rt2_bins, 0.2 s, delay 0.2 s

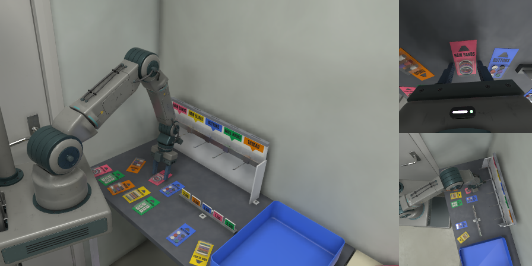R 479 210 22, -19 -8 -98, 41 -91 0, 54. Base. Camera -15 -847 906, 47 73 -50, 86 -50 8

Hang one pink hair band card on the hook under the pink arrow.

0 128 128 128 128 127 128 143 128 128 128
